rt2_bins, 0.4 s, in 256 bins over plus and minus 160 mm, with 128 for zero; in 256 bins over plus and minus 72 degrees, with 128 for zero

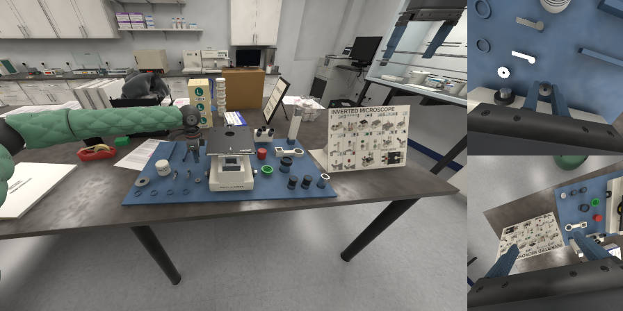R 678 -528 1377, 0 0 -100, 0 100 0, 110. L 731 153 962, 0 0 -100, 100 8 0, 23. Base. Head -1 36. Camera 149 -4 1412, 80 -2 -60, -3 -100 0

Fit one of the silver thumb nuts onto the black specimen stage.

0 128 128 128 128 128 128 0 143 110 200 128 128 174 255 128 128 128 128 128
